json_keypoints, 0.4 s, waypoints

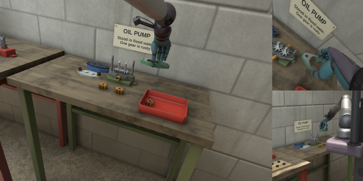R 551 -508 139, 0 0 -100, 99 -11 0, 51, tips 16 15 124, 21 82 125, 4 81 125, -13 79 122, -27 84 111. Base. Camera -213 -498 389, 88 6 -47, 14 -98 14
{"arm": {"points": [551.5, -507.3, 259.2, 515.8, -503.6, 139.3, 586.7, -511.6, 139.2], "thumb": [15.8, 15.2, 124.5], "index": [21.0, 81.9, 125.3], "middle": [3.6, 81.1, 125.3], "ring": [-12.6, 79.1, 121.5], "little": [-26.9, 83.9, 110.6]}, "base": [0.0, 0.0, 0.000]}

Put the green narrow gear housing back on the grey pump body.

{"arm": {"points": [574.7, -360.9, 271.3, 546.4, -358.3, 151.3, 603.0, -362.2, 151.3], "thumb": [19.0, 64.1, 104.9], "index": [19.9, 52.4, 118.8], "middle": [4.1, 64.4, 121.3], "ring": [-12.6, 72.3, 120.1], "little": [-27.5, 86.7, 110.3]}, "base": [0.0, -0.1, 0.000]}
